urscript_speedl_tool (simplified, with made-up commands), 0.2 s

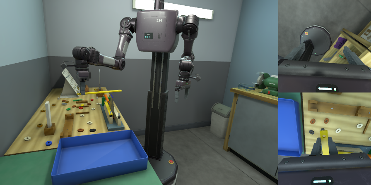R -299 234 832, -1 100 0, -50 0 86, 19. L 282 281 950, 0 100 0, -69 0 -73, 110. Base. Camera 1252, 1 26 97, 100 -5 0

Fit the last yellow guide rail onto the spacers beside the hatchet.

right: speedl(in_tool([-0.101, -0.098, 0.092, 0.04, -0.01, -0.73]), a=5)
right: rq_move(255)
left: speedl(in_tool([0.002, -0.001, 0.000, 0.00, 0.00, 0.00]), a=5)
left: rq_move(0)
set_base([0.000, 0.000, 0.00])
